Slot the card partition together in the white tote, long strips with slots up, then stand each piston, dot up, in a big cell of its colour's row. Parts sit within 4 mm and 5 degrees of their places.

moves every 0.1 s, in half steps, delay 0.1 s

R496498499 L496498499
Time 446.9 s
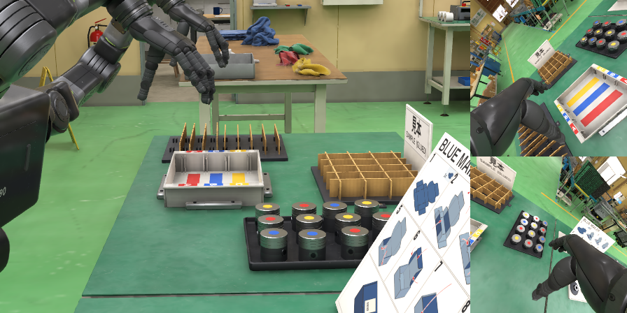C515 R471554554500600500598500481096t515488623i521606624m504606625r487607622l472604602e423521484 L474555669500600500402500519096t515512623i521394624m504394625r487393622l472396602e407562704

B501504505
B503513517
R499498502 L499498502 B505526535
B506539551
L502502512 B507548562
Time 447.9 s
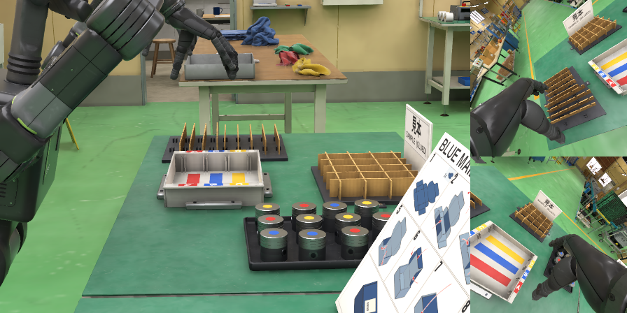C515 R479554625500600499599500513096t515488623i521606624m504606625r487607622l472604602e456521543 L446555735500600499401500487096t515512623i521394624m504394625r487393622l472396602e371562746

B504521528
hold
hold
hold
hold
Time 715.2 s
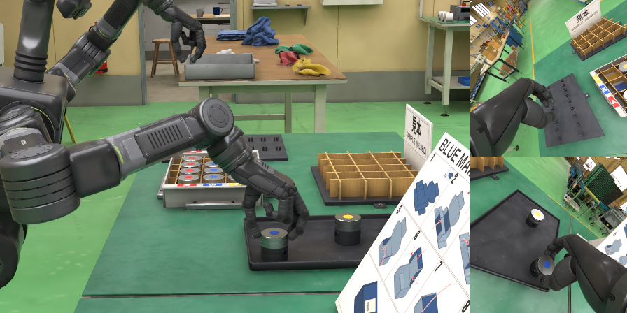C515 R512611538503600500600497492044t515516624i524575625m506576625r490541566l479539560e429572486 L465558716500600500401500483013t515468624i523439625m506439625r490460565l479461560e393558751

Rt500505500i499497500m500499500r500500499l500500499
Rt501512499i499493500m500496499r500500497l501500497
Rt501515498i499492499m500494499
Rm500494498r500500497l501501497
R498488500t501515497i499490498m500493498r500500497l501501497
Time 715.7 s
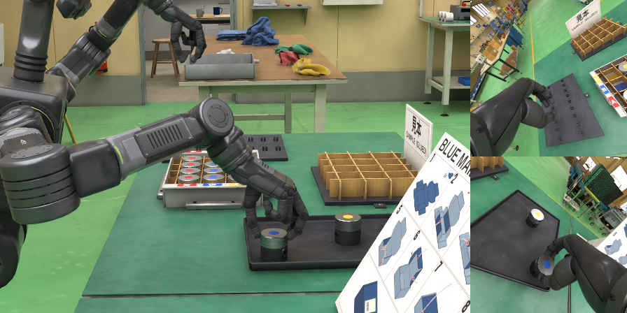C515 R512611538503600500600497492041t515518624i523574626m506575625r490541564l479539557e429572486 L465558716500600500401500483013t515468624i523439625m506439625r490460565l479461560e393558751

R498474500
R498450500r500500497l500500498
R496430500r500500497l500500498
R492424520500496500500e518476508
R486434556500488500500r500501497l500501498e532468516
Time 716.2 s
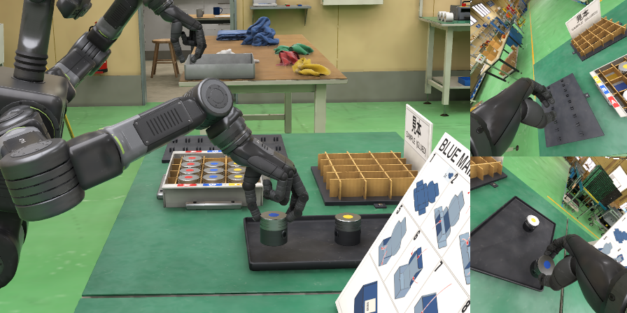C515 R512599539503600501600497492040t515519624i524573625m507575625r490540559l479540553e430569486 L465558716500600500401500483013t515468624i523439625m506439625r490460565l479461560e393558751

R478454590498482500500e542464522 Le496498500
R475476610498478500500e548468528
R473490616500478500500e552470532
R473494618500476500500r499501499l500501499e554470536
R471496616500476500500e556468542
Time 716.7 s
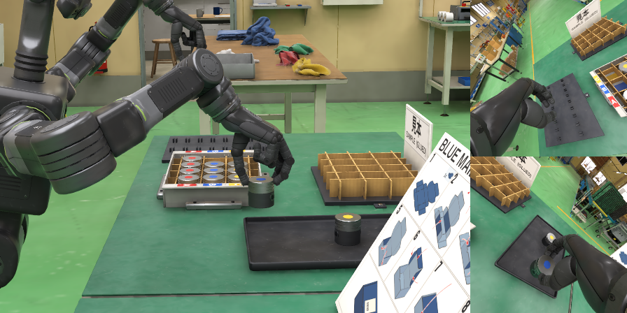C515 R506593565503600500599497510040t515519624i524573625m507575625r490541557l479541551e442561494 L465558716500600500401500483013t515468624i523439625m506439625r490460565l479461560e393557751

R471498616500476500500e560466552
R473498618502476500500
R473496618502476500500
R471498616502478502500
R471496616502478500500
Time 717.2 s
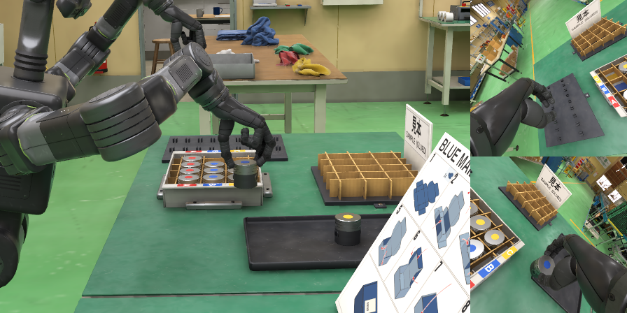C515 R500593591503600500596497529040t515519624i524573625m507575625r490542556l478542551e455555505 L465558716500600500401500483013t515468624i523439625m506439625r490460565l479461560e393558751

R473498616500476500500e554472580
R473498616500476500500e550472588
R473496616500476500500e547476594
R473498616502476500500e541480596
R473498614502476500500
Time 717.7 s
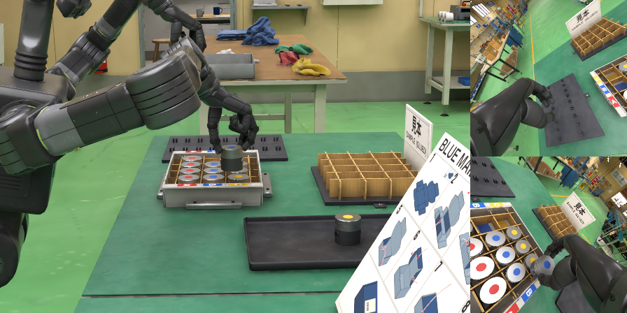C515 R492593624502600501587498549040t515519624i524573625m507575625r490542556l478542551e470547531 L465558716500600500401500483013t515468624i523439625m506439625r490460565l479461560e393558751

R473498614502478500500
R471498614502478500500
R473500614502478498500
R475502608502478498500
R477506594502480500500
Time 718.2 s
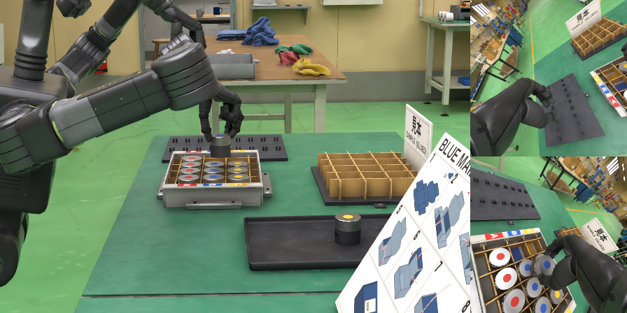C515 R485593653502600501576498565040t515519624i524573625m507575625r490542556l478542551e476546557 L465558716500600500401500483013t515468624i523439625m506439625r490460565l479461560e393557751

R482510570502484500500
R488516546502490500500
R492514524
R496508508500498500500
hold
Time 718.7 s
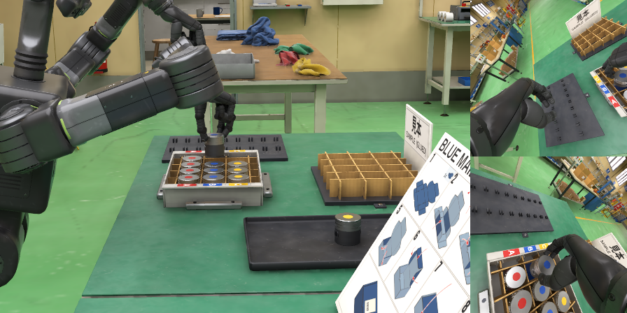C515 R482597665501600502570498571040t515519624i524573625m507575625r490542556l478542551e477548567 L465558716500600500401500483013t515468624i523439625m506439625r490460565l479461560e393557751

hold
R498496496502500498500
R498496498
hold
R498498498
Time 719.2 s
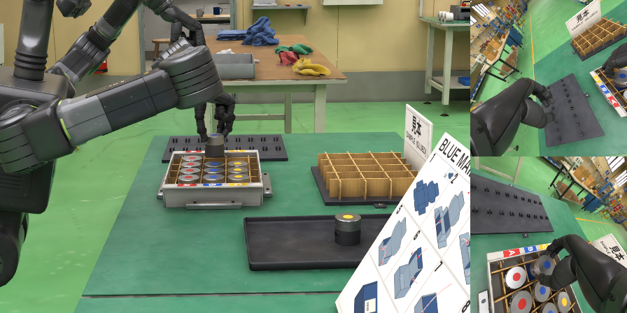C515 R483597665502600502570497571040t515519624i524573625m507575625r490542556l478542551e477548567 L465558716500600500401500483013t515468624i523439625m506439625r490460565l479461560e393557751

R498506496
R500514496
R500518496
R498520498
R498522498
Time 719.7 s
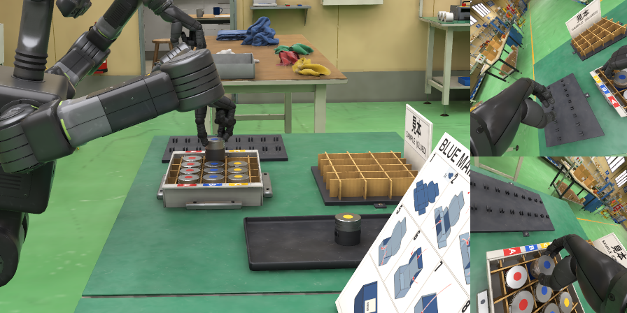C515 R483600664502600502570497571040t515519624i524573625m507575625r490542556l478542551e477550567 L465558716500600500401500483013t515468624i523439625m506439625r490460565l479461560e393557751

R496526498
R498528498
R496528498
R498524498e502506504
R498520498
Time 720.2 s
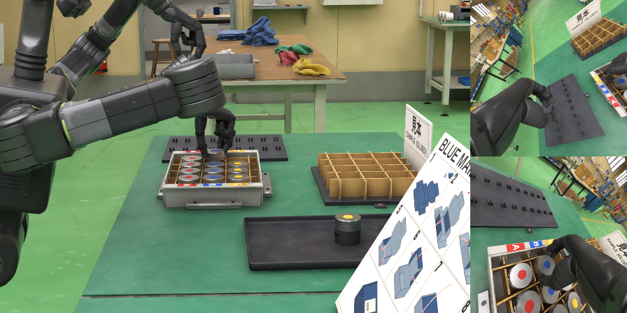C515 R482608664502600502570497571040t515519624i524573625m507575625r490542556l478542551e478553567 L465558716500600500401500483013t515468624i523439625m506439625r490460565l479461560e393558751

R498512498500500500500
R498506498
R498502498
hold
hold
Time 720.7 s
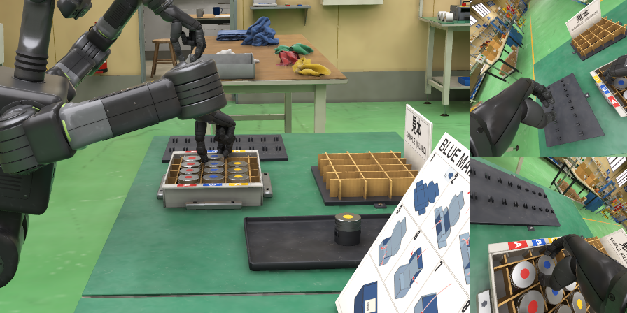C515 R482610664502600502570498571040t515519624i524573625m507575625r490542556l478542551e478554567 L465558716500600500401500483013t515468624i523439625m506439625r490460565l479461560e393558751

Rt501511498i500493499m500495499r500501499
R500498498t500504500i500498500m500498500r500501500
R500494498t500499500i500501500m500501500r500499500
R500490498t500499500i499501500m500501500r500499500
R500478500t500498500i499502500m500502500
R502466498t500498500i500503500m500502500
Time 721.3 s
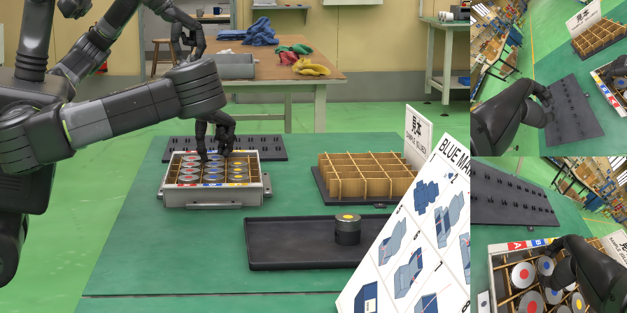C515 R483608665502600502570498571043t515517624i523575626m507576625r490542556l478542551e478553567 L465558716500600500401500483013t515468624i523439625m506439625r490460565l479461560e393558751

R508454488500504500500t500494500i500507500m500506500r500499502l500499502
R516448470500506500500t500494500i500508500m500506500r500499506l500499503
R530454442500512500500i500506500m500505500l501497504
R544466420500518500500l501499505
R554478406500522500500r500500502
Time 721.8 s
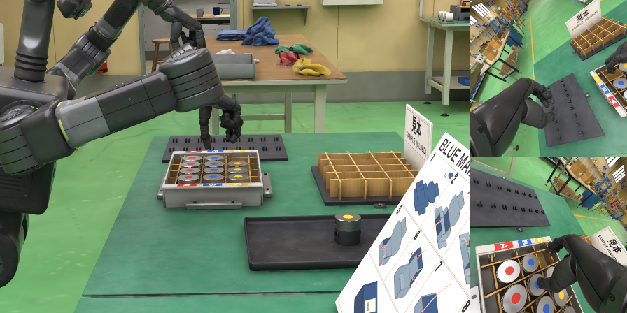C515 R489598655502600502576497566058t515510624i523583626m507583625r490541562l479539555e477548558 L465558716500600500401500483013t515468624i523439625m506439625r490460565l479461560e393558751

R553488400500522500500r500500502l500500503
R553496400500522500500r500500502
R553498400500522500500r500500502l500500502
R555498400498524500500r500500502
R555498400498524500500e478504430
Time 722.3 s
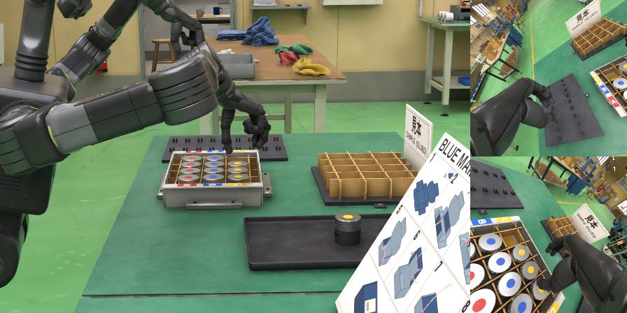C515 R503597631502600502587497550058t515510624i523583626m507583625r490540565l478539559e474551538 L465558716500600500401500483013t515468624i523439625m506439625r490460565l479461560e393558751

R555498402500522500500
R555498400500522500500
R555498400500522500500
R553498400500522500500
R553498402498522498500
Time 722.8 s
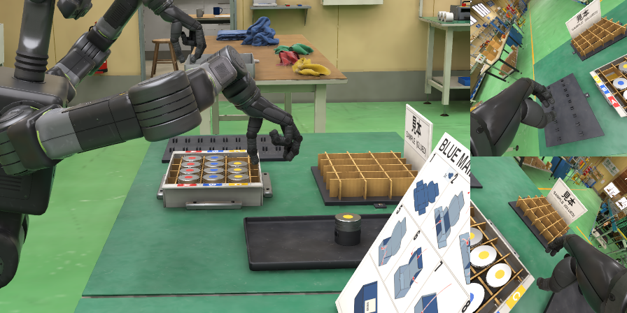C515 R517597606502600501595498532058t515510624i523583626m507583625r490540566l478540559e468554522 L465558716500600500401500483013t515468624i523439625m506439625r490460565l479461560e393558751

R555498400498524498500e476506460
R555498400500524500500
R555496400500522500500
R553498400500522500500
R553498402500522498500
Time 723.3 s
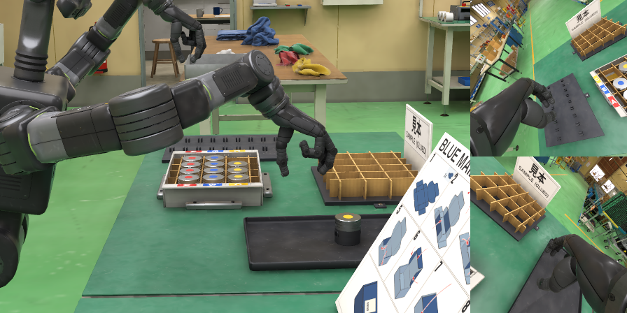C515 R532597581502600500599498513058t515510624i523583626m507583625r490540566l478540559e462557512 L465558716500600500401500483013t515468624i523439625m506439625r490460565l479461560e393558751

R553502402500524498500
R553506406498522500500
R548514416498520500500
R538520432500516500500
R524526456500510498500
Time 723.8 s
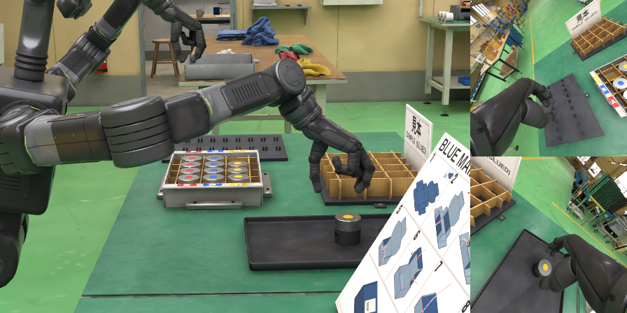C515 R545600560502600500600498495058t515510624i523583626m507583625r490540566l478540559e460560509 L465558716500600500401500483013t515468624i523439625m506439625r490460565l479461560e393558751

R512526474500506498500e498506496
R502518490
R500504496
hold
hold
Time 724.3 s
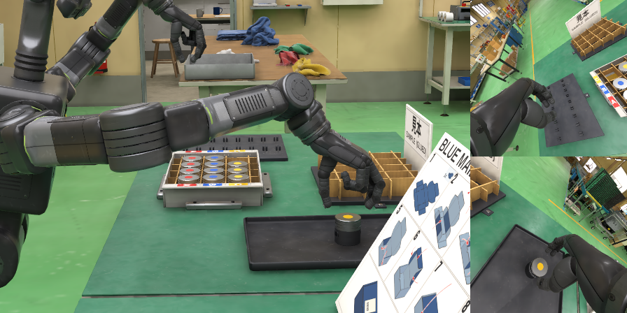C515 R547604556503600500600497492058t515510624i523583626m507583625r490540566l478540559e459561508 L465558716500600500401500483013t515468624i523439625m506439625r490460565l479461560e393558751

hold
R498506502
R498514502
R498524500
R498526500
R498524500
